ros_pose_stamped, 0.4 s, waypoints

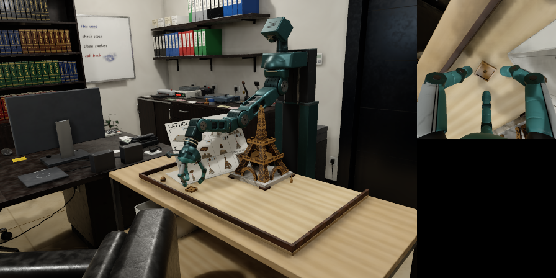R 730 33 58, 0 -1 -100, -97 -23 0, 60, tips 0 -39 152, 33 19 152, -33 19 152. Base. Camera 1519 1058 594, -64 -72 -26, -74 67 -4
pose: {position: {x: 0.7301, y: 0.0328, z: 0.0581}, orientation: {x: 0.783, y: -0.622, z: 0.001, w: 0.003}}
gripper: {position: 0.0601}
thumb: {thumb_x: 0.0000, thumb_y: -0.0389, thumb_z: 0.1521}
index: {index_x: 0.0329, index_y: 0.0190, index_z: 0.1521}
middle: {middle_x: -0.0331, middle_y: 0.0191, middle_z: 0.1519}
base: {forward: 0.0000, left: 0.0000, turn_left: 0.000}

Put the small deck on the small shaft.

pose: {position: {x: 0.7292, y: 0.0327, z: 0.0252}, orientation: {x: 0.783, y: -0.622, z: -0.001, w: -0.001}}
gripper: {position: 0.0604}
thumb: {thumb_x: 0.0000, thumb_y: -0.0387, thumb_z: 0.1521}
index: {index_x: 0.0338, index_y: 0.0189, index_z: 0.1529}
middle: {middle_x: -0.0333, middle_y: 0.0188, middle_z: 0.1519}
